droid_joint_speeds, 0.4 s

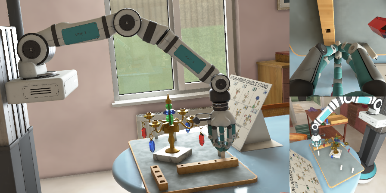R joints 3 73 60 0 46 -45, 733 -30 86, 0 0 -100, 74 67 0, 10, tips 0 -12 147, 13 -4 147, 8 11 147, -8 11 147, -12 -4 146. Torso joints 776. Base. Camera 434 -1369 543, 1 99 -17, 100 -3 -9

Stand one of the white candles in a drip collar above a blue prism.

[0.02, -0.48, 0.53, -0.03, -0.03, -0.05, 1.00, 0.000, 0.000, 0.000, 0.000, 0.000, 0.000, 0.000, 0.000, 0.000, 0.000, 0.000, 0.000, 0.000, 0.000, 0.000, 0.000, 0.000, 0.000, 0.000]
